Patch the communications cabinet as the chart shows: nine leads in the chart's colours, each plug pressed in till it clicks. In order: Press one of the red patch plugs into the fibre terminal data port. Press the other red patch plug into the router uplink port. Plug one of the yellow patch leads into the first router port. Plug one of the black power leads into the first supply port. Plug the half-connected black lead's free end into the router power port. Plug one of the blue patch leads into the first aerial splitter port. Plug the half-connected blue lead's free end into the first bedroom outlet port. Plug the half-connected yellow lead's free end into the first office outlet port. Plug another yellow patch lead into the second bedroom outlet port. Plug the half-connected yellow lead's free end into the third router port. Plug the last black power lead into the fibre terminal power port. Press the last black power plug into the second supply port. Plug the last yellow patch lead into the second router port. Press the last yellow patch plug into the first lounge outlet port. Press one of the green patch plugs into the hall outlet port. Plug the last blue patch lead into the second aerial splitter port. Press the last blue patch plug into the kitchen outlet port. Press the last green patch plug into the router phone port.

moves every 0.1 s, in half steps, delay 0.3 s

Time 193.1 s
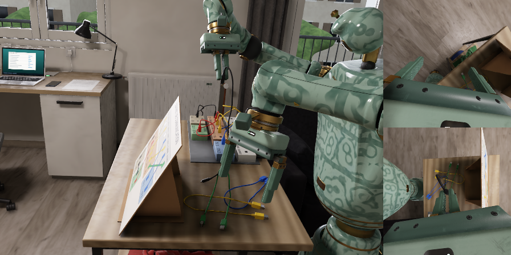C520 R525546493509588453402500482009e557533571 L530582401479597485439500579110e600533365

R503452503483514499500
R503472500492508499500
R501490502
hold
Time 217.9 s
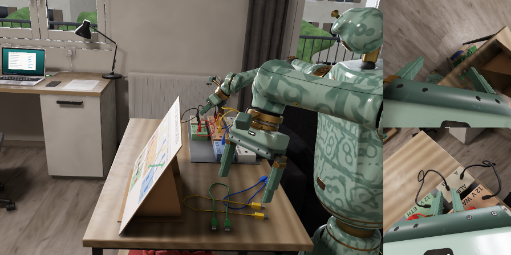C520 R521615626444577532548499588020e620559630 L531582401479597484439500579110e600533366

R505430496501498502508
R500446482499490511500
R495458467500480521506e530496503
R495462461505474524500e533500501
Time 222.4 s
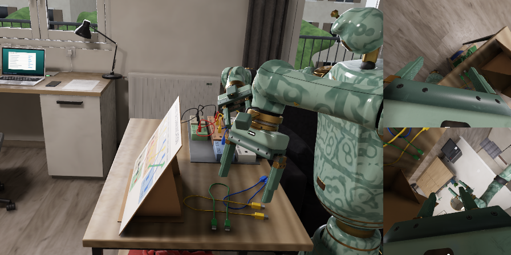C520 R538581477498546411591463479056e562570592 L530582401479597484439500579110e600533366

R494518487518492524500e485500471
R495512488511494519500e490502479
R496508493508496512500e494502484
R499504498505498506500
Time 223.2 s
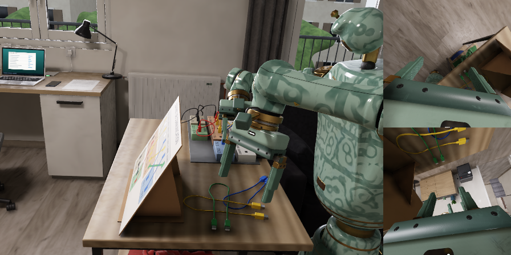C520 R536590471490564424599500488056e558571582 L531582400479597484439500579110e600533366

R495528464510500499500
R492542448514500498500
R491552438517500498500
R490560431520500498500
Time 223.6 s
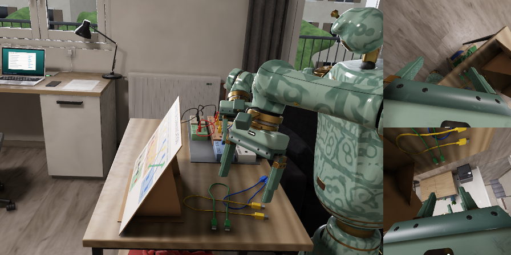C520 R536591470491565425599500488056e557571580 L531582401479597484439500579110e600533366

R489566427520500498500
R491570429521500497500
R491572438520500498500
R494568457517500498500
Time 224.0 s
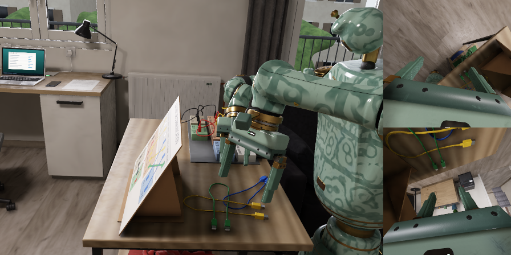C520 R534604454492576435599500488056e552571558 L530582401479597484439500579110e599533366

R498564473516500500500
R498554486
R499542493504500502500
R502524499503500500500
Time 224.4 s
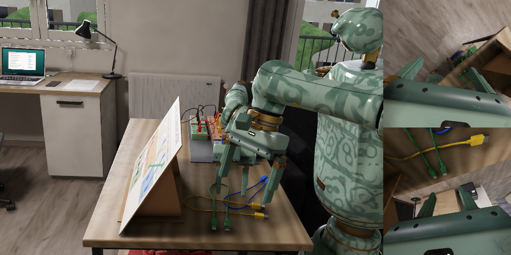C520 R532620443494585447599500489056e552572541 L530582400479597484439500579110e600533366

hold
hold
R500498500
R500502500500500500467
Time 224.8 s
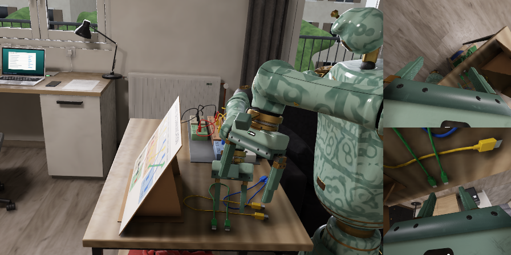C520 R532628441494587450599500489056e553575539 L530582400479597484439500579110e600533366

R501516502
R501532502
R500530503
R501520502
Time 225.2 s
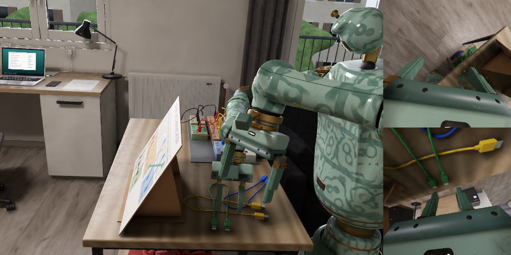C520 R532629441494587450599500489023e553576539 L530582400479597485439500579110e600533366

R500516500
R502516499500502500500
R501514502
R501514502
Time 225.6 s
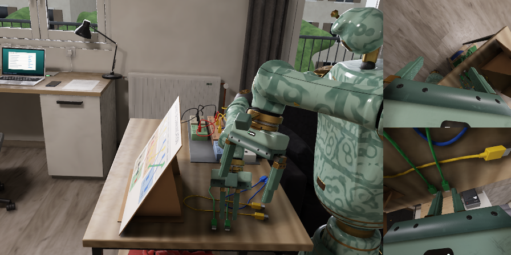C520 R532635441494587450599500489023e554579538 L531582400479597485439500579110e600533366

R500512500
R502508499
hold
hold
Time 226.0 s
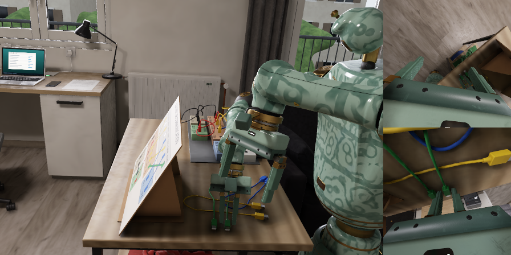C520 R532638441494587451599500488023e555581538 L530582400479597484439500579110e600533366

R501500502500500500477
hold
hold
hold
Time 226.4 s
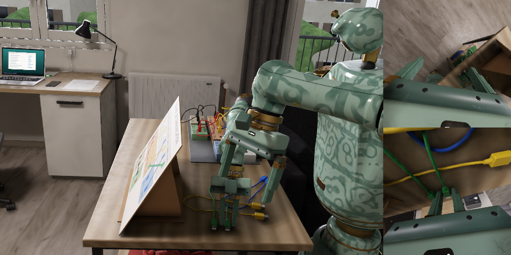C520 R532639441494587451599500488014e555581538 L530582400479597485439500579110e600533366

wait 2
R503484500500490500500
R508472501498480501500
R516466500498472501500
R524468500500468500500
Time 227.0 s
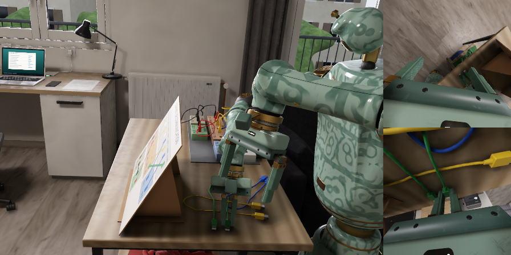C520 R532638441496587450600500491014e555581538 L530583400480597485439500579110e600533366

R534476502500464500500
R538486504500464500500
R541492504499464498500
R542496506499464498500
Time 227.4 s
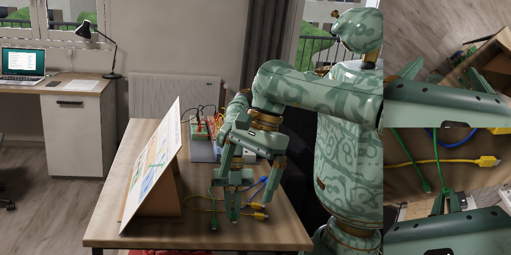C520 R537632442507587450599501515014e554577538 L530582400479597485439500579110e600533366

R541496507500464500500
R540496510500466500500
R539498514500466500500
R539500517500464500500
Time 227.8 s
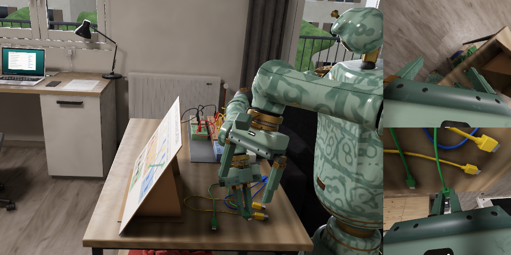C520 R546631443520586454591501542014e554576538 L530582400480597485439500579110e600533366

R539500517500464500500
R537500518500466500500
R537500521500464500500
R537500521500464500500
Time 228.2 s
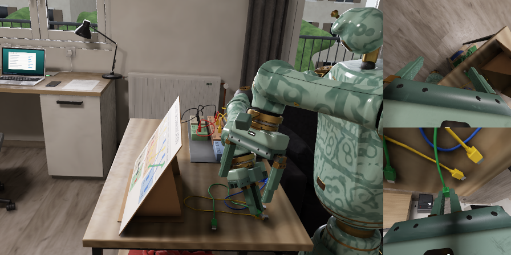C520 R554631446532586461577501564014e553575538 L530582400479597485439500579110e600533366

R537500521502464499500
R534502521502466499500
R533504519500466500500
R531510518500464500500
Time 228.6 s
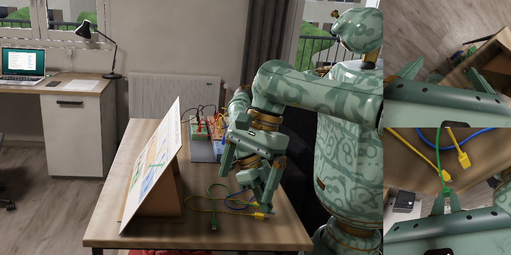C520 R562631451541586471556501583014e553574537 L530582400479597484439500579110e600533366

R523520514500464500500
R514528509500466500500
R508530506500476500500
R503524503500484500510
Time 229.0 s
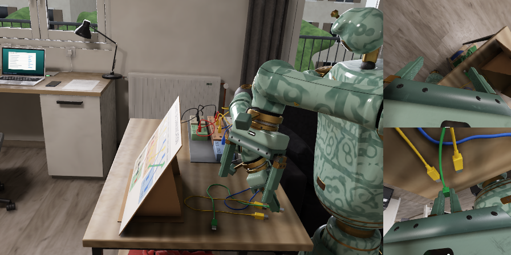C520 R568634454548586484532500595014e554573534 L531582401479597484439500579110e600533366

R501512502500492500509
hold
hold
R500496500500500503504
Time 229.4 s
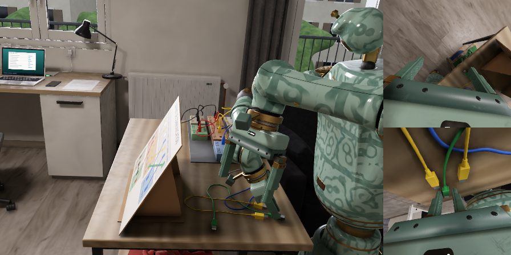C520 R569639455550586491518500598023e555574530 L530582400479597484439500579110e600533366

R500482500
R501464502500500500530
R501452502
R501448502
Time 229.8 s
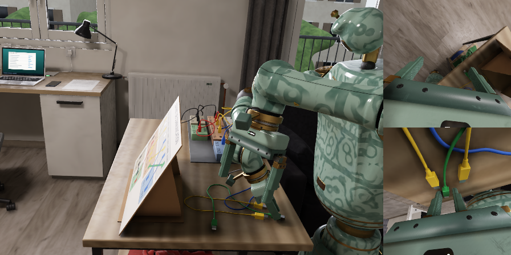C520 R569638455549587491518500598027e555574530 L530582400479597485439500579110e600533366

R500466500
R502488499
hold
hold
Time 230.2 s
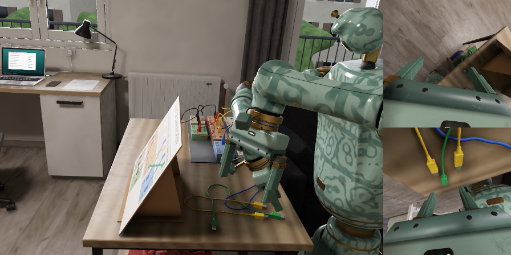C520 R569628455549587490519500598056e554568531 L531582400479597485439500579110e600533366

R501478502
R498456504499500498500
R486442512498500489500
R473444524496500477500
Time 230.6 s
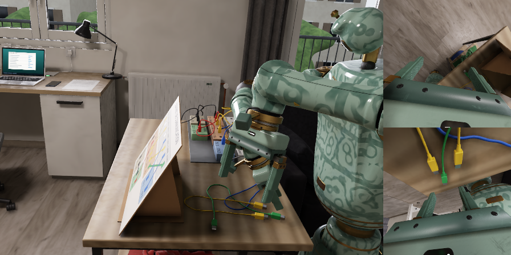C520 R569626455549586491518500598056e554567531 L530583400480597485439500579110e600533366

R457470535495498470500
R451504541494498468500
R461530534495498470500
R476544521496496474500
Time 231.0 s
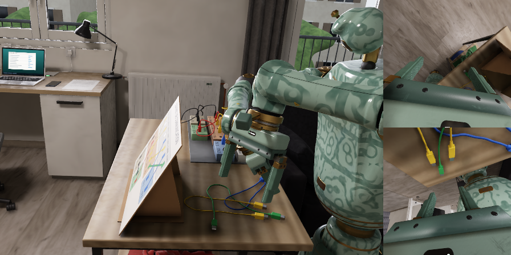C520 R565616459559580489518500598056e553563534 L531582400479597485439500579110e600533366

R488546511497496484500
R497540505499496493500
R500524503
hold
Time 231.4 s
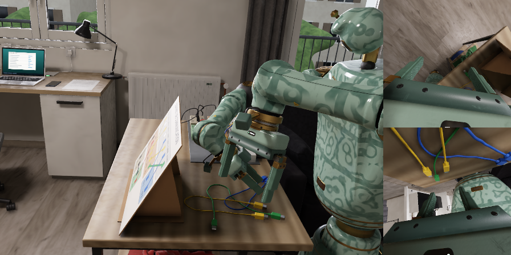C520 R557624465575565487516501599056e554571532 L530583400479597484439500579110e600533366

hold
hold
R508518506501512502467
R515536511501524502500
R512538508500518500500
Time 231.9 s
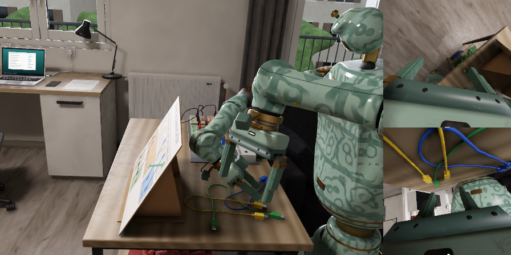C520 R557627466576564488515500599056e555573530 L530582400479597484439500579110e600533366

R504534502
R502528499
R500522500
R501514502
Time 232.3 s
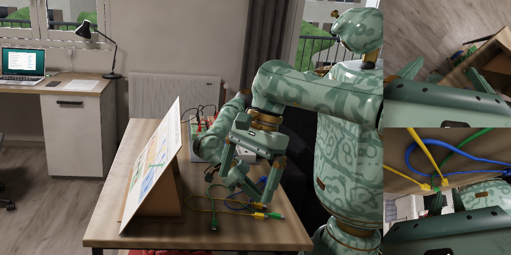C520 R559634467574564480526500597023e555579537 L530582401479597484439500579110e600533366

R501508502
hold
hold
R502498499500500500476
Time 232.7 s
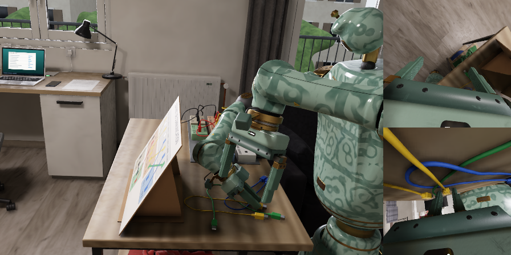C520 R559639467574564480526500597023e555581536 L530582401479597484439500579110e600533366

hold
hold
hold
hold
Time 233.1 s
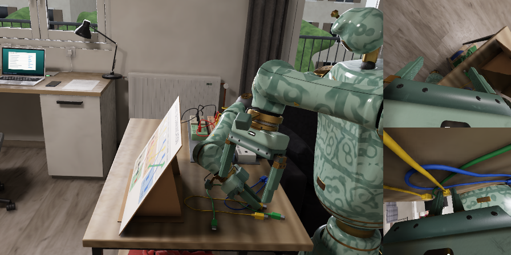C520 R559639467574564480526500597014e555581536 L530582400479597484439500579110e600533366

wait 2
R500478500498500501500
R500454500500500503500
R501432502502500509500
R503418503504500510500
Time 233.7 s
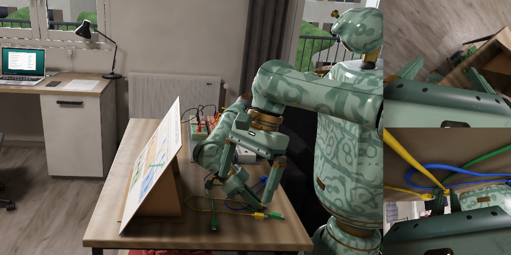C520 R559637467574564480526500597014e555580537 L530583400480597485439500579110e600533366

R503408503503500513500
R504402502505500514500
R507400502505500514500
R508400503505498514500
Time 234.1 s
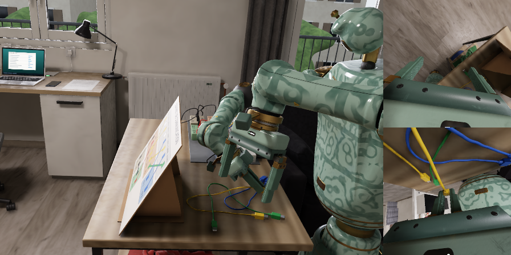C520 R559623467569570481526500596014e552573541 L530582400479597485439500579110e600533365

R510400505505498514500
R514400504505500514500
R515400505505500514500
R515400505505500514500
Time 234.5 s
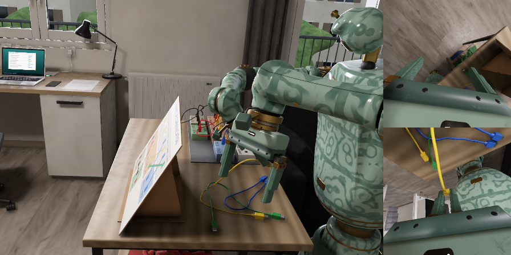C520 R560598467559579484526500597014e551553545 L530582400480597485439500579110e600533366

R517400504505500514500
R518400503503498516500
R517400504503498516500
R517400504505500514500
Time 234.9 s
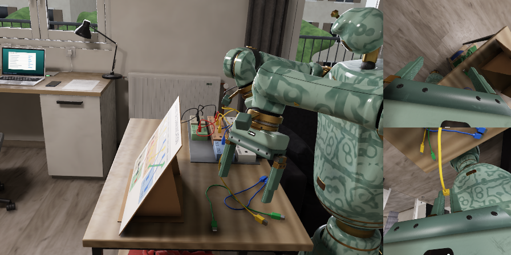C520 R563575468549586486527500596014e553537546 L530583400480597484439500579110e600533366

R517402504505500514500
R517402504506500516500
R517404504506500516500
R515406502505498514500
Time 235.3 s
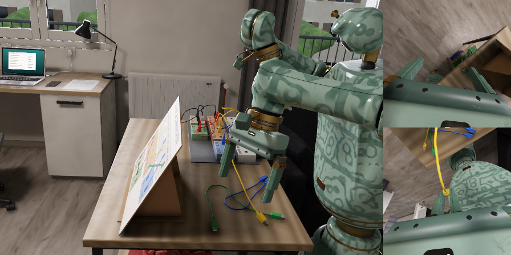C520 R566553469538592489526501596014e560521544 L530583400480597484439500579110e599533366

R513418502503498513500
R510428502502500511500
R510442502501500507500
R510454502501500504500
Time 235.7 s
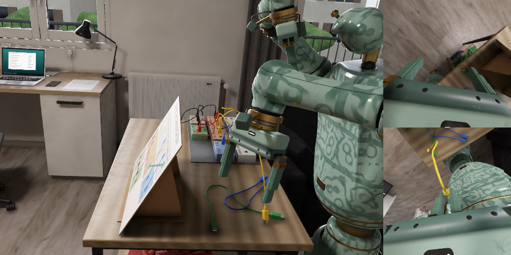C520 R570532470528596493526500597014e572506539 L531582400479597484439500579110e599533366

R506474500
R503492500501500502500
R498500501
hold
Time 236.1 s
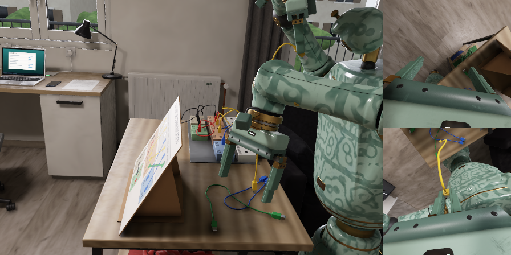C520 R571522470524597493526500597014e579500536 L531582400479597484439500579110e599533366

hold
hold
hold
hold
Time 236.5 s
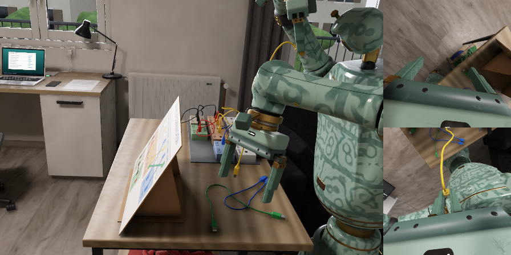C520 R571522470524597494526500597014e579500536 L530582400479597484439500579110e600533366

hold
hold
hold
hold
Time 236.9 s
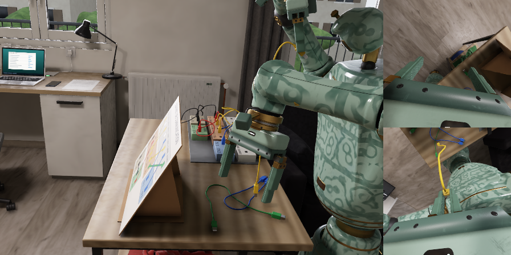C520 R571522470524597494526500597014e579500536 L530582400479597485439500579110e600533366

hold
hold
hold
hold
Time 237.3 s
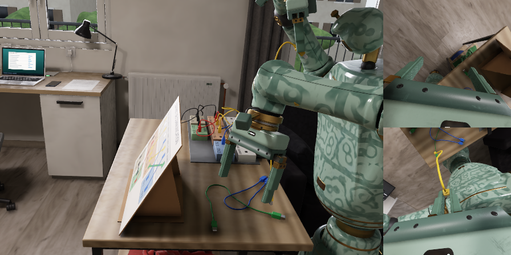C520 R571522470524597494526500597014e579500536 L530582400479597485439500579110e600533366

hold
hold
hold
hold
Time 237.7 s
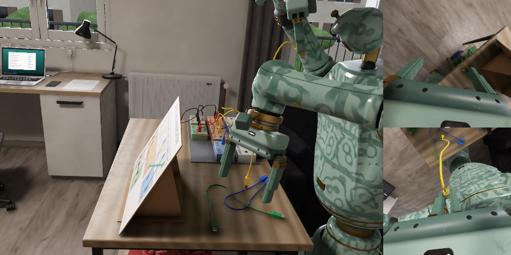C520 R571522470524597494526500597014e579500536 L530582400479597485439500579110e600533366

hold
hold
hold
hold
